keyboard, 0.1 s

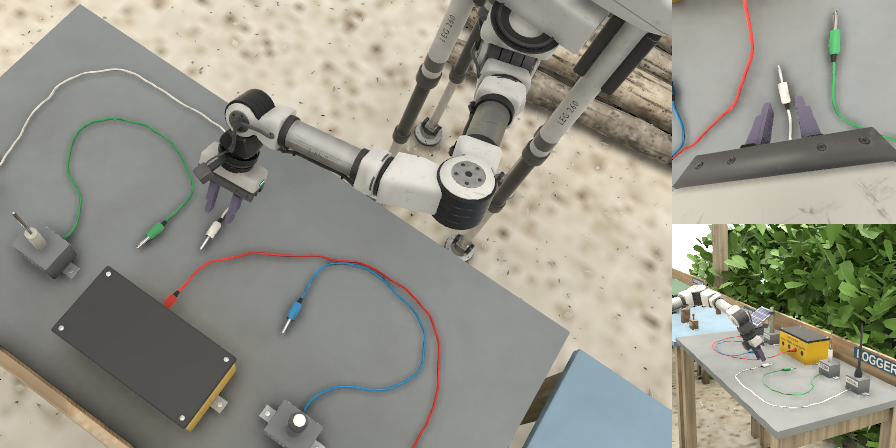R -79 1184 478, -23 88 -41, -88 0 48, 32. Base. Camera 1236, 11 93 36, 99 -11 0

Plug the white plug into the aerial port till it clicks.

-
